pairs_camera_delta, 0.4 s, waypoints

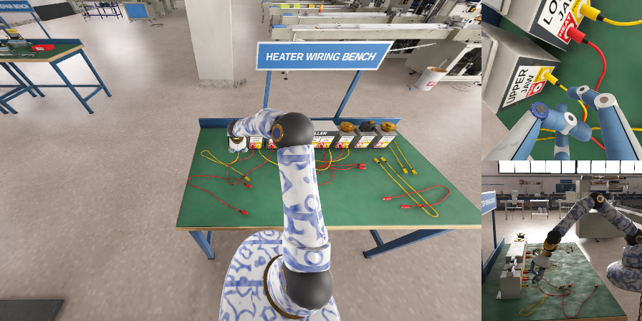R -14 -69 910, 1 24 97, 2 97 -24, 26, tips 0 28 103, 15 9 147, -15 9 146. Base. Head 0 49. Camera 711, 0 -66 -75

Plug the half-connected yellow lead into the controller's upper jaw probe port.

position x=+1 y=+6 z=-16 rotation rx=-0.3 ry=+0.1 rz=+0.0 grip=-1 thumb thumb_x=+0 thumb_y=+0 thumb_z=+0 index index_x=+0 index_y=+0 index_z=-1 middle middle_x=+0 middle_y=+0 middle_z=+0 | base forward=+0 left=+0 turn_left=+0.0
